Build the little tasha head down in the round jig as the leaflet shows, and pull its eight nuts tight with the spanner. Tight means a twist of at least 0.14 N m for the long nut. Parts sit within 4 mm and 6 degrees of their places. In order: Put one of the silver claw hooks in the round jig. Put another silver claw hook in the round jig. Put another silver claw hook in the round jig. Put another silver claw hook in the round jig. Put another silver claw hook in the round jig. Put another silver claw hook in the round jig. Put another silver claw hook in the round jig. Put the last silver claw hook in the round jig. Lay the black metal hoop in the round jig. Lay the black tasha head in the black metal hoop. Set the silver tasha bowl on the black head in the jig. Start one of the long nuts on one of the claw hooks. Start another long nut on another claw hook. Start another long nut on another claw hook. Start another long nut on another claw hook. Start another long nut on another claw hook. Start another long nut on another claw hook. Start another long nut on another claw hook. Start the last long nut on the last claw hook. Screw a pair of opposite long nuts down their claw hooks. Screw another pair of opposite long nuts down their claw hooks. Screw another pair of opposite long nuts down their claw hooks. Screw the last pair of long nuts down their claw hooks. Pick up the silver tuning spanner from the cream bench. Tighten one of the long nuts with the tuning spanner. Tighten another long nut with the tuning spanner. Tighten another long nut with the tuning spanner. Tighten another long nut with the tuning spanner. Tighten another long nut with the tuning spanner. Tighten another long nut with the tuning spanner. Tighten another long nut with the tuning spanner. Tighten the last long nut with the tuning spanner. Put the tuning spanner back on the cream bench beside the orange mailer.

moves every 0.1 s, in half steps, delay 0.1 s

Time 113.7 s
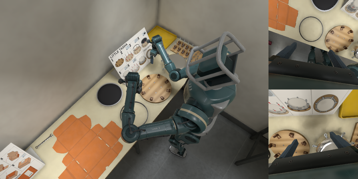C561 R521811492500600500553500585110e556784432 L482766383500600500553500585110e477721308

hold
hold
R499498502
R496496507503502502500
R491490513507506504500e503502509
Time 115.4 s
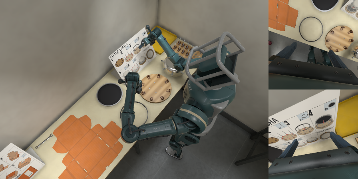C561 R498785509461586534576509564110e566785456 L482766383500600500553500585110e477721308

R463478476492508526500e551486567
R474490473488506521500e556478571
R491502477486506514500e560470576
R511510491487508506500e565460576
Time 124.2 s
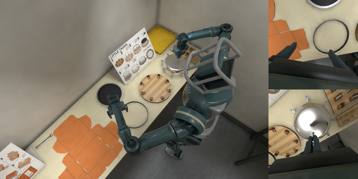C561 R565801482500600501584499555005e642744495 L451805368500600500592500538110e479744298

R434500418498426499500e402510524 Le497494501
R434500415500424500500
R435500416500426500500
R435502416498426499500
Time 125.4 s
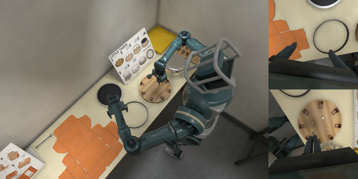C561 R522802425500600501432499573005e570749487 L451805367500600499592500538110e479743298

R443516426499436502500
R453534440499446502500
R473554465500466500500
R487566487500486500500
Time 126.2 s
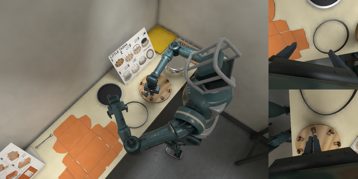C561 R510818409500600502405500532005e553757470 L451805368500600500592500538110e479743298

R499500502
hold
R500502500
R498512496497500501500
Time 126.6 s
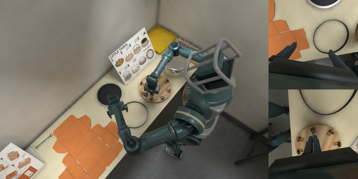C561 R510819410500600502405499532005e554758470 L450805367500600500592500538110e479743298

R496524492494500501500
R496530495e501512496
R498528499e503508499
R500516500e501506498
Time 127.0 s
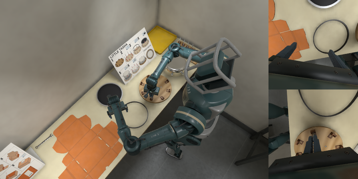C561 R509824409500600499405500532005e554760470 L450805367500600500592500538110e479743298

R500506500e500502500
hold
hold
R500504500500500500515
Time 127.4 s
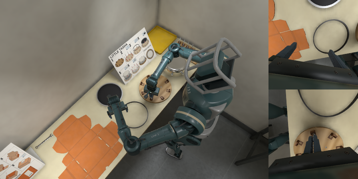C561 R509825409500600499405500532005e554761470 L451805367500600500592500538110e479743298

hold
hold
hold
hold
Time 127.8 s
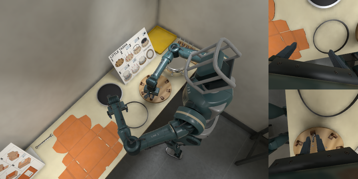C561 R509826409500600499405500532020e554761469 L451805367500600500592500538110e479743298

hold
R500474500
R502450504500504500500
R517446528500522500500
R537458556500542500500
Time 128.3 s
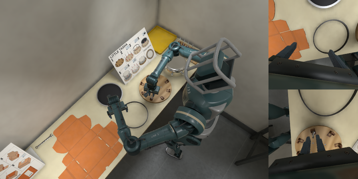C561 R510819410499600499406500535020e554758470 L450805367500600500592500538110e479743298

R554476581500562500500
R565494598501576498500
R570500604499582497500e604498571
R570500604498582499500e615490566
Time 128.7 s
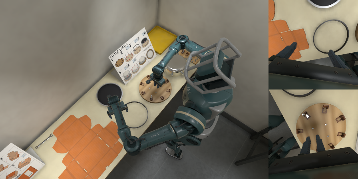C561 R522814429499600500435500576020e568756485 L450805367500600500592500538110e479743298

R570502604501580498500
R571502607501582498500
R570502604501582498500
R569502603501582498500
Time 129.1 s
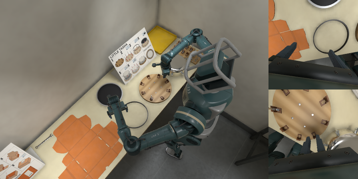C561 R537814452499600499493501600020e595755497 L450805367500600500592500538110e479743298

R569502603501580498500
R568500605500580500500
R568500605500582500500
R569500606501582498500
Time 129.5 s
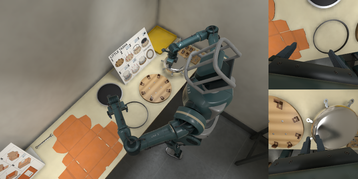C561 R553815476499600500553501585020e622751499 L450805367500600500592500538110e479743298

R569500603501580498500
R569500603500580500500
R569502603500580500500
R569502606501582498500
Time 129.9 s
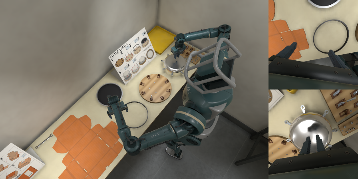C561 R568815499499600500593501538020e641746495 L450805367500600500592500538110e479743298

R568500605501580498500
R565502601500578500500
R561506593502572501500
R552512577503560499500
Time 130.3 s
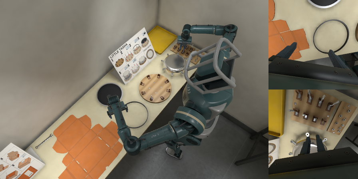C561 R583815522499600499597501477020e649743491 L450805367500600500592500538110e479743298

R533522548501538498500
R513526523501518498500
R503518509
hold
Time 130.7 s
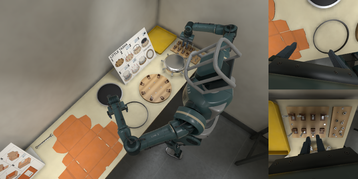C561 R589820532500600500588500453020e649743491 L450805367500600500592500538110e479743298

hold
hold
R499514497
R499528497501500503500
R500532500
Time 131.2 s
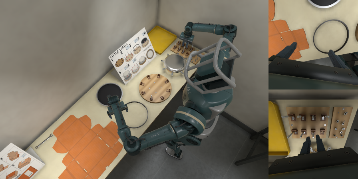C561 R589821531500600500589500453020e649744491 L450805367500600500592500538110e479743298

R500528500
R498518499500498500500
R498504499500498500480
hold
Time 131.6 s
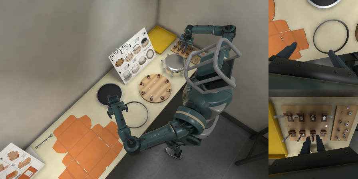C561 R589827531499600500589501454020e648745492 L450805367500600500592500538110e479743298

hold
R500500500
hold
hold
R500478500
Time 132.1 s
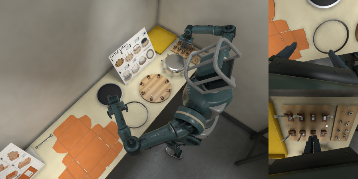C561 R589827531499600501589501454005e648745492 L450805367500600500592500538110e479743298

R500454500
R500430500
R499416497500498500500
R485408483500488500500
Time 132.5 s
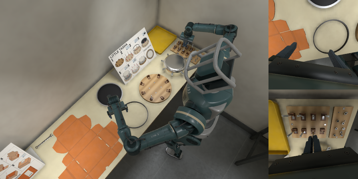C561 R589818531499600501589501454006e650743491 L450805367500600500592500538110e479743298

R469412467500476500500
R444446439499456497500
R424484416499438497500
R415502408498432499500e457512525
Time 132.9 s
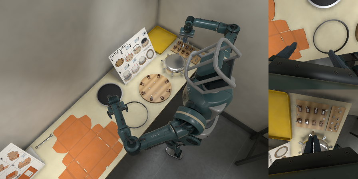C561 R582800523499600501596501472005e651742490 L451805367500600500592500538110e479743298

R413504407497430501500e446510527
R413502407499430502500e436510527
R415502408500432500500e423512526
R415500408500432500500
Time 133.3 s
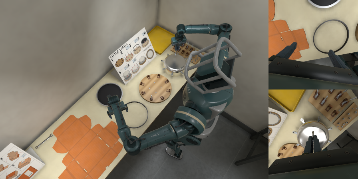C561 R563801503499600500597501525005e639744496 L451805367500600499592500538110e479743298

R415502408500430500500
R416502406498432499500
R414502405497430501500
R413502407499430502500e385508496
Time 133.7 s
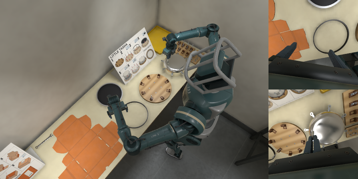C561 R544801482500600500570500571005e618748500 L451805367500600499592500538110e479743298

R415502408499432502500e386504487
R415500408500432500500e386508477
R413502407500430500500e385508467
R413502407499430502500e386504455
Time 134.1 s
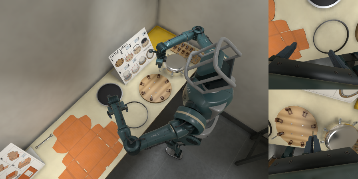C561 R525801461500600500525500597005e592750497 L450805368500600500592500538110e479742298

R415500408499432502500e394502447
R413500407499432502500e394500435
R416504409499432502500e403500429
R423514418499438502500e418502429
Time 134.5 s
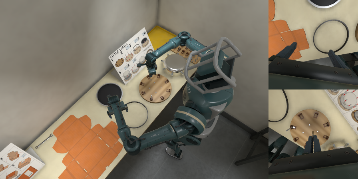C561 R506801440500600499471501596005e567750485 L450805368500600500592500538110e479742298

R435526431501448503500e438504438
R461548457501468503500
R482564483499486502500
R495560497
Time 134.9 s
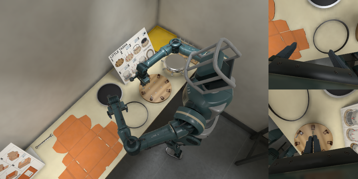C561 R493808424500600500437500578005e553752471 L450805367500600500592500538110e479743298

R499544502
R501524503
hold
hold
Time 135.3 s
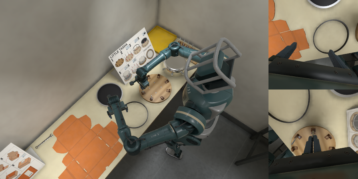C561 R492818424500600499436501577005e553757469 L450805367500600500592500538110e479743298

hold
R500514500500498500500
R503530499
R503536499502498501500
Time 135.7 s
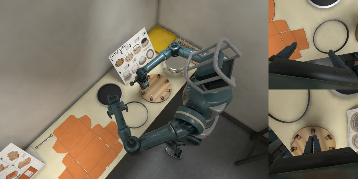C561 R492820424500600499435501576005e553758469 L450805367500600500592500538110e479743298

R500532500
R500518500
hold
hold
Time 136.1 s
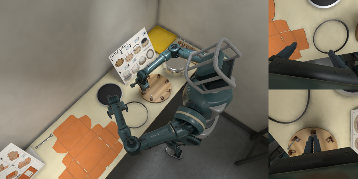C561 R492824424499600500435499576005e553761469 L451805367500600500592500538110e479743298

R500490500
R500474500
R500464500
R500468500
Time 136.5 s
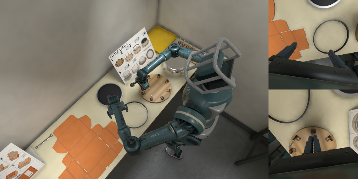C561 R492821424499600500435499576005e553760469 L450805367500600500592500538110e479743298

R500480500
hold
hold
hold
R497510501
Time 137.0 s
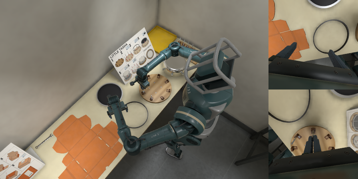C561 R492817424499600500435500576005e553758470 L450805367500600500592500538110e479743298

R497520501
R498526499
R500528500e499504497
R500526500e499504497
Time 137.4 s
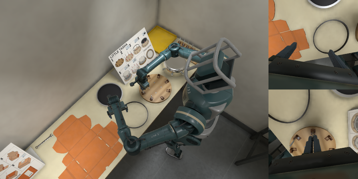C561 R492821424499600500435500576005e553759469 L450805367500600500592500538110e479743298

R500520500
R500512500
hold
hold
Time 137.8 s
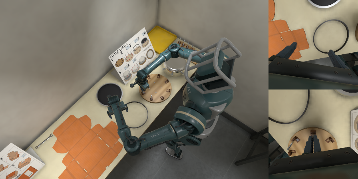C561 R492824424499600500435500576005e553760468 L451805367500600500592500538110e479743298

R500508500498500499515
hold
hold
hold
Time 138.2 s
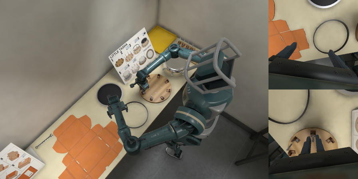C561 R492826424500600499435501576020e553761468 L450805367500600500592500538110e479743298

hold
hold
R500474500
R504450505500502500500
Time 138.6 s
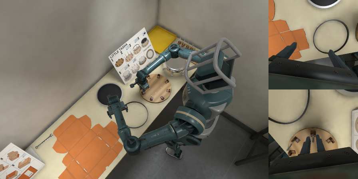C561 R492825424500600499435500576020e553761468 L450805367500600500592500538110e479743298

R521446526500518500500
R540456553500536500500
R557476576501552498500
R570494590501564498500e581496570
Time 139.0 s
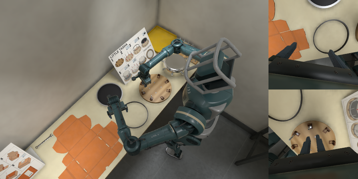C561 R498814432499600499450500587020e558757475 L450805367500600500592500538110e479743298

R577502597500570500500e593498569
R577502597500568500500e601498562
R578502600499570497500e600494552
R576502598499570497500
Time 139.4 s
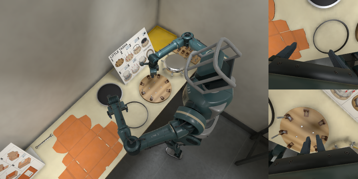C561 R515814453499600500501500600020e578756490 L451805367500600500592500538110e479743298

R577500597500568500500
R577500597500568500500
R576500596501568498500
R576502598501570498500
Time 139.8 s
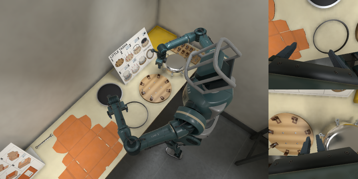C561 R532814475499600500552501586020e601754498 L451805367500600500592500538110e479743298

R576502598500570500500
R578500600500570500500
R575500597500568500500
R575500597500568500500
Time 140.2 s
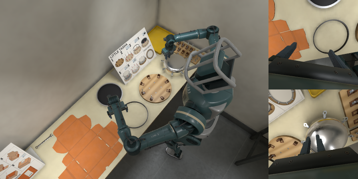C561 R549815498499600500589501546020e622751499 L451805367500600500592500538110e479743298

R575500597500568500500
R576502596500568500500
R575500597500568500500
R574502595500566500500
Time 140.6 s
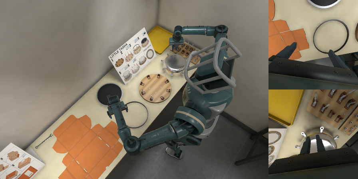C561 R565815520498600500600502495020e636748496 L451805367500600500592500538110e479743298

R566506585501560498500
R555512572501550498500
R534522546500532500500
R516526523502516501500
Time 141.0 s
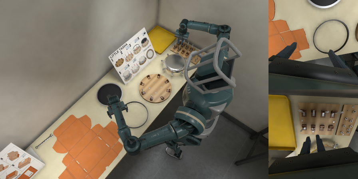C561 R579817537499600500589501454020e641747495 L451805367500600500592500538110e479743298

R506518506
hold
hold
hold
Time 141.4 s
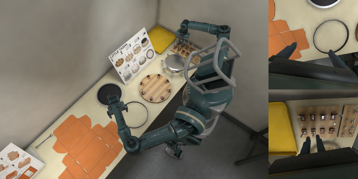C561 R580820539499600501587502451020e640748495 L450805367500600500592500538110e479743298

R500514500e495496504
R500530500498500499500
R497532501
R500530500
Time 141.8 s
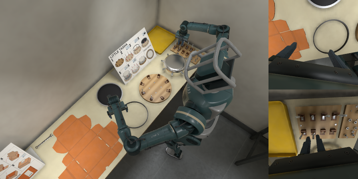C561 R580824539499600500587501451020e639747495 L451805367500600500592500538110e479743298

R500516500
R500504500500500500480
hold
hold
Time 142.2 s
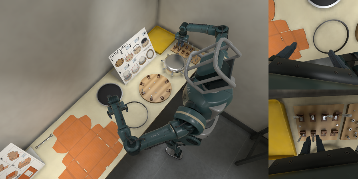C561 R580827539499600500587501451014e638749496 L451805367500600500592500538110e479743298

R500500500
hold
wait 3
R500478500
R500454500
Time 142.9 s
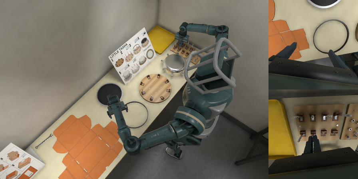C561 R580827539499600500587501451005e638749496 L450805367500600500592500538110e479743298

R500432500
R499418497501498498500
R496408485501486498500
R488412471500472500500
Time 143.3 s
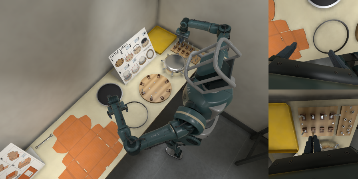C561 R580813539499600501587501451005e641746495 L451805367500600500592500538110e479743298

R479444448498450499500
R474482430498432499500
R470500422498424499500
R469502420498422499500
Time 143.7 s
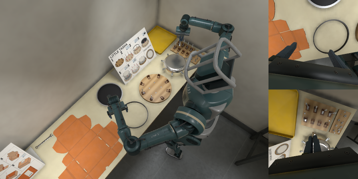C561 R576800528500600501599500485005e644743494 L450805367500600500592500538110e479743298

R469502420497422501500
R470500422497424501500
R469500420500424500500
R469502420500424500500
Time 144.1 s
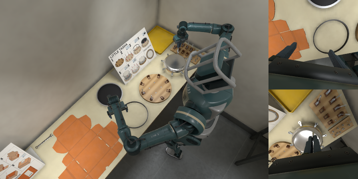C561 R569800510500600500590500544005e643744494 L451805367500600500592500538110e479743298

R470502422498424499500e478500512
R470502422498422499500
R468500421499422502500
R469502420497424501500
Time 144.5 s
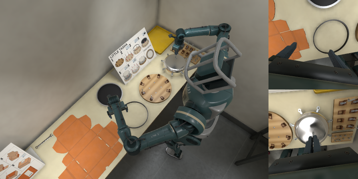C561 R563801492500600501549500587005e638744496 L450805367500600500592500538110e479743298

R471502421498424499500
R471502421500422500500
R470500422500424500500
R470500422500424500500e436510510
